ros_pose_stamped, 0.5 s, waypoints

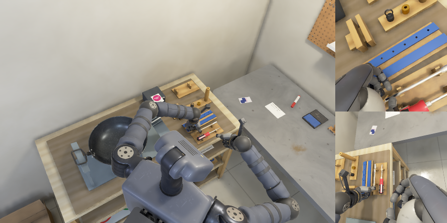R 515 -1 302, 5 86 -51, 66 -41 -63, 4, tips 17 33 106, 18 61 108, 6 43 74, -10 40 66, -21 39 60. L 647 161 49, -2 -50 -86, -40 -79 47, 5, tips 18 -32 107, 18 -62 108, 7 -44 74, -10 -40 66, -21 -39 60. Base. Camera -293 -186 1478, 53 32 -78, 54 -84 2
right_pose: {position: {x: 0.5151, y: -0.0013, z: 0.3016}, orientation: {x: -0.816, y: -0.298, z: -0.197, w: 0.456}}
right_gripper: {position: 0.0035}
right_thumb: {thumb_x: 0.0173, thumb_y: 0.0334, thumb_z: 0.1065}
right_index: {index_x: 0.0181, index_y: 0.0608, index_z: 0.1081}
right_middle: {middle_x: 0.0064, middle_y: 0.0432, middle_z: 0.0737}
right_ring: {ring_x: -0.0099, ring_y: 0.0403, ring_z: 0.0660}
right_little: {little_x: -0.0214, little_y: 0.0391, little_z: 0.0598}
left_pose: {position: {x: 0.6470, y: 0.1609, z: 0.0493}, orientation: {x: 0.945, y: -0.199, z: 0.041, w: 0.258}}
left_gripper: {position: 0.0053}
left_thumb: {thumb_x: 0.0180, thumb_y: -0.0323, thumb_z: 0.1068}
left_index: {index_x: 0.0182, index_y: -0.0616, index_z: 0.1082}
left_middle: {middle_x: 0.0067, middle_y: -0.0436, middle_z: 0.0736}
left_ring: {ring_x: -0.0101, ring_y: -0.0399, ring_z: 0.0660}
left_little: {little_x: -0.0213, little_y: -0.0388, little_z: 0.0597}
base: {forward: 0.0000, left: 0.0000, turn_left: 0.000}

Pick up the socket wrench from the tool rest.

right_pose: {position: {x: 0.5149, y: -0.0011, z: 0.3017}, orientation: {x: -0.818, y: -0.294, z: -0.194, w: 0.456}}
right_gripper: {position: 0.0044}
right_thumb: {thumb_x: 0.0170, thumb_y: 0.0331, thumb_z: 0.1070}
right_index: {index_x: 0.0181, index_y: 0.0611, index_z: 0.1077}
right_middle: {middle_x: 0.0064, middle_y: 0.0433, middle_z: 0.0730}
right_little: {little_x: -0.0210, little_y: 0.0390, little_z: 0.0589}
left_pose: {position: {x: 0.6468, y: 0.1564, z: 0.0414}, orientation: {x: 0.944, y: -0.204, z: 0.041, w: 0.258}}
left_gripper: {position: 0.0047}
left_index: {index_x: 0.0181, index_y: -0.0615, index_z: 0.1081}
left_middle: {middle_x: 0.0067, middle_y: -0.0437, middle_z: 0.0738}
left_ring: {ring_x: -0.0101, ring_y: -0.0398, ring_z: 0.0660}
left_little: {little_x: -0.0206, little_y: -0.0390, little_z: 0.0593}
